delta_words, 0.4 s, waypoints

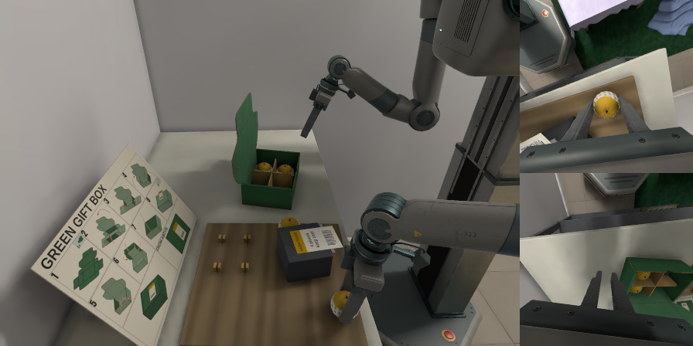R 160 574 1109, -39 92 -8, -20 -17 -96, 22. L 179 647 440, -13 99 3, -20 0 -98, 58. Base. Camera 689, -1 56 83, 100 1 0

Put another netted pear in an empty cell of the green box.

R right 0 L up 48 close 1 B500500500
